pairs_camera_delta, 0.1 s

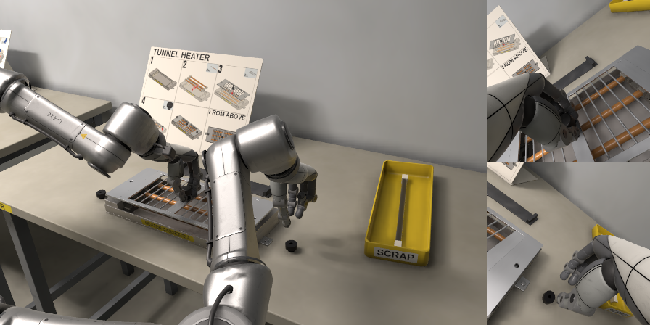R 93 103 931, 6 89 45, 54 -41 74, 20, tips 16 32 134, 26 68 136, 7 69 135, -11 43 72. L -129 70 1070, 9 89 44, -54 42 -73, 11, tips 16 -37 133, 26 -63 135, 6 -66 135, -11 -42 62. Base. Camera 605, -6 -89 -46

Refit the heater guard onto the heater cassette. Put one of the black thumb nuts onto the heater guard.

R: position x=+0 y=+0 z=+0 rotation rx=+0.0 ry=+0.0 rz=-0.1 grip=+1 thumb thumb_x=+0 thumb_y=-1 thumb_z=+0 index index_x=+0 index_y=+0 index_z=+0 middle middle_x=+0 middle_y=+0 middle_z=+0 ring ring_x=+0 ring_y=+0 ring_z=+0 | L: position x=+0 y=+4 z=+3 grip=-11 thumb thumb_x=-3 thumb_y=-12 thumb_z=-4 index index_x=-1 index_y=+6 index_z=-2 middle middle_x=+1 middle_y=+6 middle_z=-2 ring ring_x=+0 ring_y=-1 ring_z=+0 | base forward=+0 left=+0 turn_left=+0.0
